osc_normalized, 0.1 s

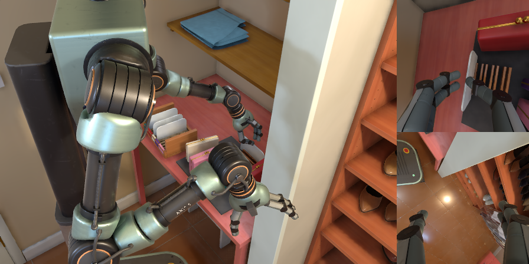R 362 -266 398, 40 0 -91, 91 -5 40, 126, tips 0 -75 146, 12 74 147, -12 74 147. L 528 305 120, 46 -11 -88, -80 -48 -36, 9, tips 0 14 145, 12 -12 146, -12 -12 146. Base. Camera 112 -795 1185, 13 74 -66, 99 -17 0

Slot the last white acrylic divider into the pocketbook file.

[0.000, 0.000, 0.000, 0.000, 0.000, 0.000, -1.00, 0.000, 0.000, 0.000, 0.000, 0.000, 0.000, 0.000, 0.000, 0.000, 0.000, 0.000, -0.041, 0.000, 0.000, 0.000, 0.86, 0.000, 0.000, 0.000, 0.000, 0.000, 0.000, 0.000, 0.000, 0.000, 0.000, 0.000, 0.000]
